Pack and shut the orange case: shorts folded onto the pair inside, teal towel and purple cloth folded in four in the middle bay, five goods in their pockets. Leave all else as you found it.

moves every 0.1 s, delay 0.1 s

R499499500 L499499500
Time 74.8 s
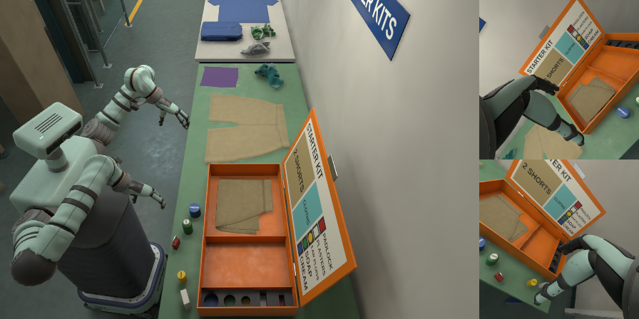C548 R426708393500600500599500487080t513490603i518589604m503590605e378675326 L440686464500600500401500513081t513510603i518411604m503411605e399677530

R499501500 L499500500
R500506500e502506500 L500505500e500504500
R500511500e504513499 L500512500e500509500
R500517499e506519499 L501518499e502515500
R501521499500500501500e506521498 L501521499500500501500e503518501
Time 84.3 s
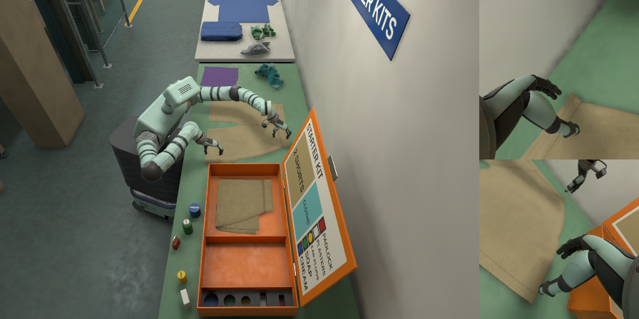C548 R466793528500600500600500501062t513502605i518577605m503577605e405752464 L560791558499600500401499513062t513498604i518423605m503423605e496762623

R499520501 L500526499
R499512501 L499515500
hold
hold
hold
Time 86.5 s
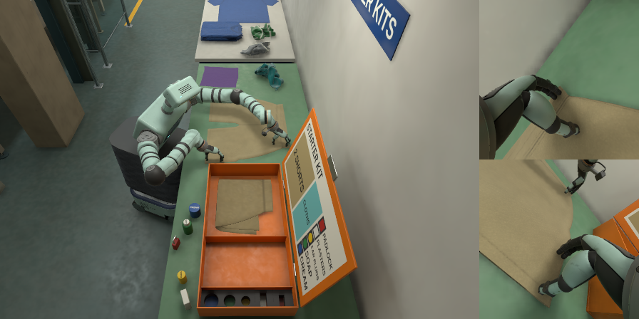C548 R467804529500600500600500501062t513502605i518577605m503577605e407758463 L560803558500600500401500513062t513498604i518423605m503423605e498769625

R500502500 L499501501
R500501500 L499502501
Rt500500499
L499501501
hold
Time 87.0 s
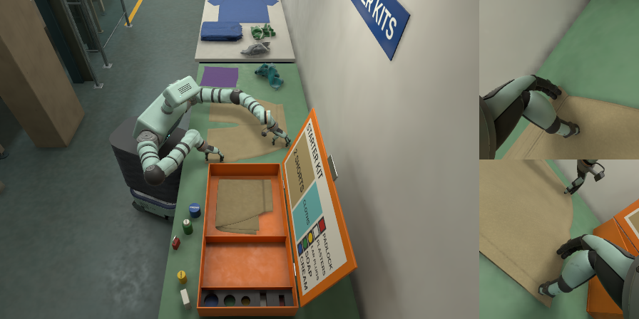C548 R467805529500600500600500501062t513502604i518577605m503577605e407758463 L560804558500600500401500513062t513498604i518423605m503423605e498770625

Rt500501500 L499502501
R499501501m500500501 Lm500500501
hold
Ri500500501m500499501
Li500500501
Rt500501501
Rt500505501i500498500m500497500 Lt500497500i500504500m500503500
R501501500t500507501m500495500 L498501501t500494500i500503499m500505500
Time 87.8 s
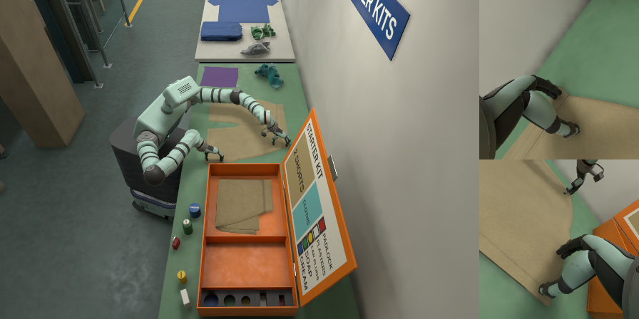C548 R467805529501600500600499501062t512502604i518577606m503577606e407758463 L560804558501600500401501513062t513498604i518423606m504423605e498770625

R502501500t500505500 L497502501
R502501501i500497500m500495500 L497501501t500495500i500505500m500505500
R502501501i500497500m500495500 L496501502t500495500i500506500m500505500
R502501500t500504500m500495500 L496501502t500495500i500507500m500505500
R502501500t500505500i500497500m500495500 L496501501t500495500m500505501
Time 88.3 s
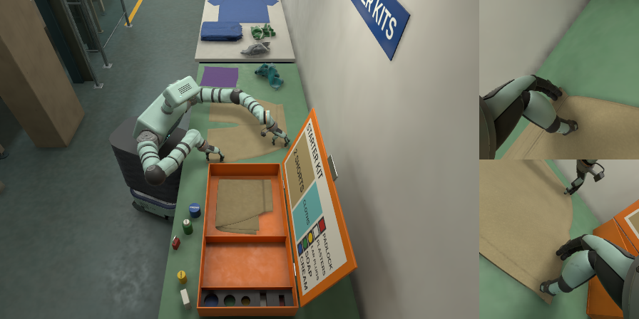C548 R468804529500600500600500501055t512505605i518573606m503573605e408758463 L559804558500600500401500513052t513492604i518428605m504427605e498770626

R502501500i500497500m500495500 L496502501t500495500i500505500m500505501
R502501500t500505500i500496500m500495500 L497502501i500505500
R502501500i500496500m500495500 L497502501t500496500i500505500m500505500
R502502500t501505500i500496500m500495500 L496502501t500496500i500505500m500505500
R502502501i500495500m500495500 L496502501i500505500m500505500
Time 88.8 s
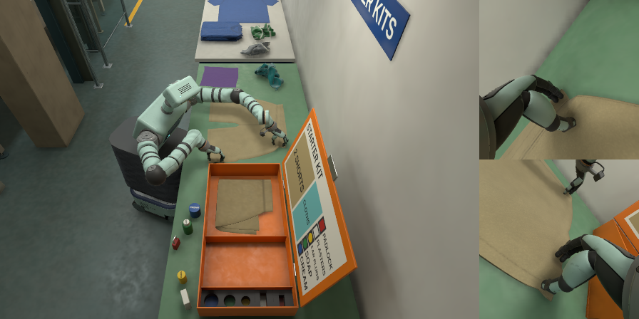C548 R469804529500600500600500501046t512509604i518568606m503568606e408758464 L558804558500600500401500513040t513487604i518435605m504433605e498770627

R502501500t501505500i500495500m500495500 L496502501t500496500m500504500
R502501500i500495500m500494500 L496502501t500496500i500504500m500504500
R502501500t500505500i500494500m500494500 Lt500496500i500504500m500504500
R502502500i500494500m500494500 L497501501500500500500t500496500i500504500m500504500
R502502501t500505500i500494500m500494500 L496501501t500496500i500504500m500504500
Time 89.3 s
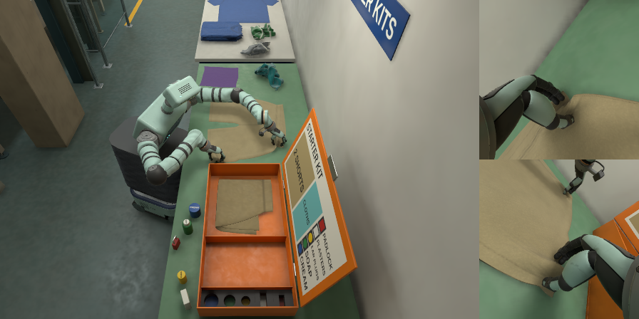C548 R471804529500600500600500501036t513513604i518562606m503561606e409758464 L557804559500600500401500513030t513482604i518440605m504438605e498770628

R501501501t500505500i500493500m500494500 L496502501t500496500i500504501m500504501
R501501500t500505500i500494500m500494500 L496502501t500496500i500504500
R502502500t500505500i500493500m500494500 L496502501t500495500i500505500m500504500
R502502500t500505500i500493499m500494499 L497502501i500506500m500505500
R502502500t500506500i500493499m500493499 L497501501t500495500i500505500m500505500
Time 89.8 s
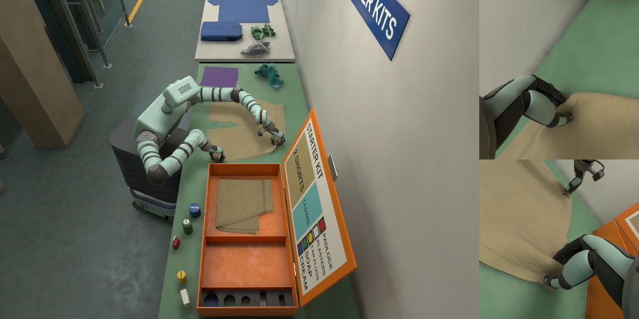C548 R472804529501600500600499501024t513517605i518554606m503554606e410759464 L555804559501600500401501513021t513477605i518445605m504443605e498770629

R502501500t500506500i500493500m500494500 L496502501t500495500i500506500m500505500
R502501500t500506500i500494500m500495500 L496502501t500494500i500506500m500505500
Rt500506500i500494500m500495500 Lt500494500i500506500m500505500
R500502500t500507500i500492499m500494500 L498502501t500494500i500507500m500505500
R500502500t500507500m500494500 Lt500493499i500508499m500505500
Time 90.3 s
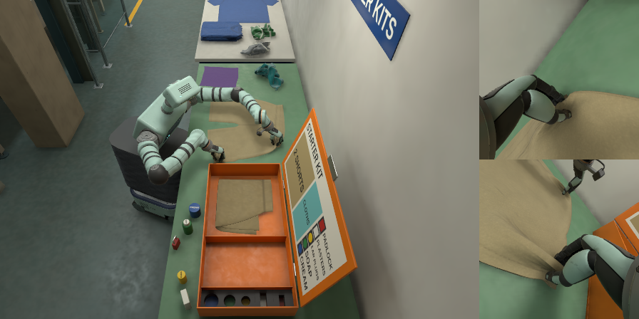C548 R473804529500600500600500501010t513524605i518547606m503546606e411759465 L554804559501600500401501513009t513472605i518452606m504449605e498770630

R500501500t500507500i500493498m500494500 L499501500t500492499i500508498m500505500
Rt501511497i499493498m500496498 L499502500t500494499i500504499m500506500
Rt503528489i498482492m501490494 Lt500496498m500506499
Rt506541477i496473484m502485490 Lm500504499
Rt507543473i496472482m502483490 Lt502478492i498514494m500506497
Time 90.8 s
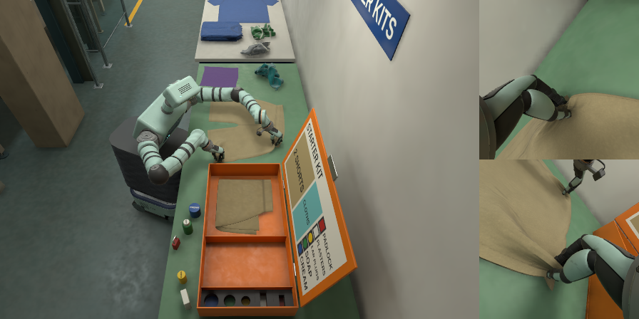C548 R473804529500600500600500501002t512527606i518542605m503541606e411759465 L554804559500600500401501513004t513471606i518456606m504454606e498770630

Lt504463482i497524488m500510494
Lt507453471i496531481m501514491
Rt507542473i496473482m502483489 Lm501512492
hold
Rm502482489
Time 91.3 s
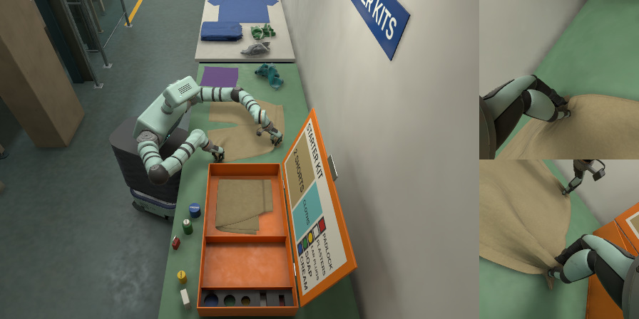C548 R473804529500600500600500501000t512529605i518540605m503541606e411759465 L553804559500600500401500513000t512470605i518458605m503458604e498770630

hold
R499499500 L500500501
R499493501 L500496502499500500500
R500486503t507542473 L500491503498500501500
R499481505i495472481 L499485505498500501500
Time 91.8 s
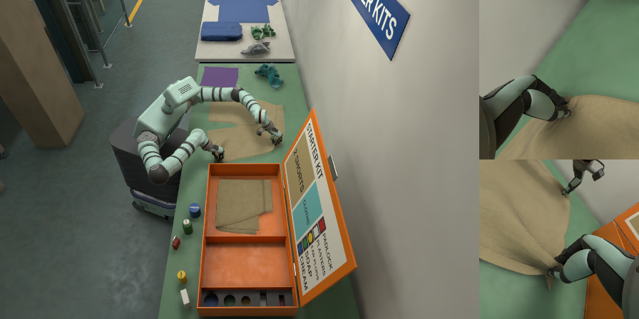C548 R474803529500600500600500501000t513530605i518540605m503540606e411758465 L554803559500600499401500513000t512470605i518458606m504458604e498769630

R498478506 L498483505497500500500
R499477506 L498483505497500500500
R499477507t507542473 L499483506497499501500
R499476508 L499483507496500501500
R499476509 L499483508495500500500
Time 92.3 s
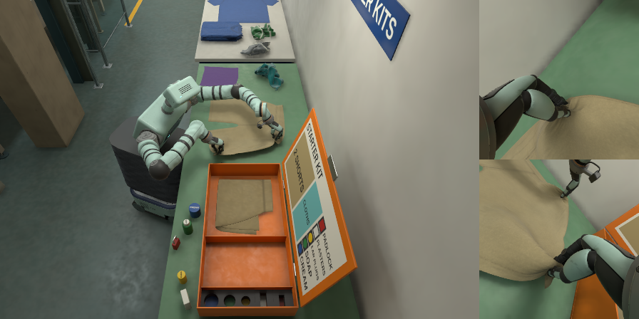C548 R473791532500600500600500501000t513530605i518540605m503540606e412753467 L554794561498600493401499513000t512470605i518458605m504457604e498766633

R499476511 L498483509494500500500
R499477512 L498483509494500501500
R499478513 L499485509495500501500m500512493
R499479514 L499486509495500501500
R499480513 L499486509495500501500
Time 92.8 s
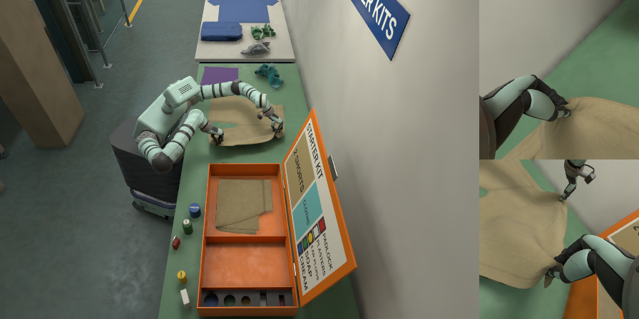C548 R473780538500600500600500501000t513530605i518540605m503540606e415746472 L553787565498599484401500513000t512470605i518458606m504457604e498764640

R498482513 L499487510495500501500
R498484512 L498489509495500500500i495530481
R499487510 L498491507496500500500
R499492506 L499494504
L499497501
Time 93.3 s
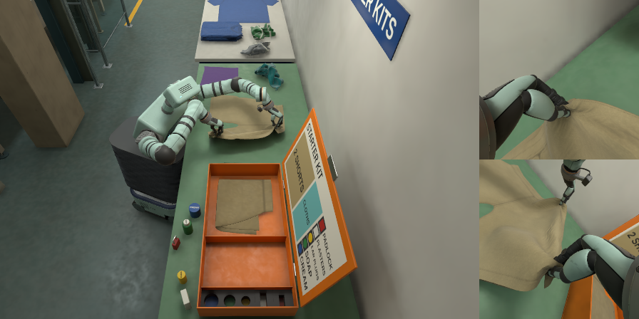C548 R473771545500600500600500501000t513530605i518540605m503540606e419740477 L553781570497597475401500513000t512469605i518458605m504458604e497763647

hold
hold
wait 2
R498499500
hold
hold
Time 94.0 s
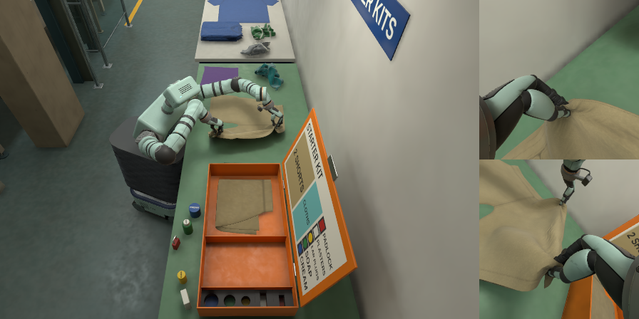C548 R473770545500600500600500501000t513530605i518540605m503540606e419740478 L553781570497597474401500513000t512469605i519458605m504458604e497763647

hold
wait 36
B498504500
B494515500
R498498503 B489529500
B484541500
